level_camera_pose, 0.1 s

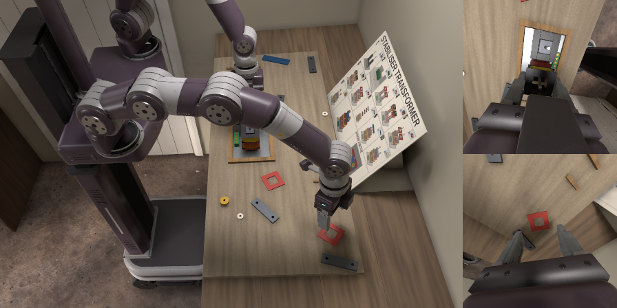R 182 901 498, 7 100 -5, 63 0 78, 68. L -19 861 868, 0 99 -15, -100 0 0, 56. Base. Camera 1007, -7 78 62, 100 9 0
R546725374507600495563500578068 L495715467500599485400500500056 B500500500

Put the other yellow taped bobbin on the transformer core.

R547731372508599493562501578068 L495715467500599485400500500045
